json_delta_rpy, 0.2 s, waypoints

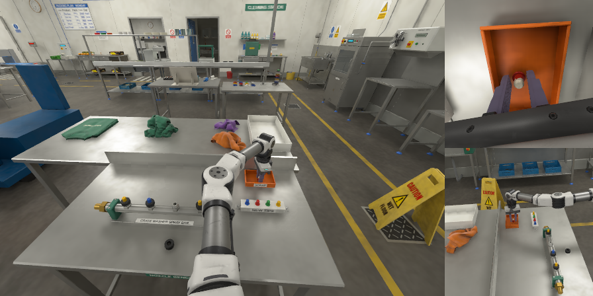R 904 -147 27, 0 0 -100, 98 18 0, 26. Base. Camera 259 6 636, 83 5 -55, 6 -100 0

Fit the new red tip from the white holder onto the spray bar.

{"arm": {"position": {"x": -0.6, "y": 1.0, "z": 6.0}}}
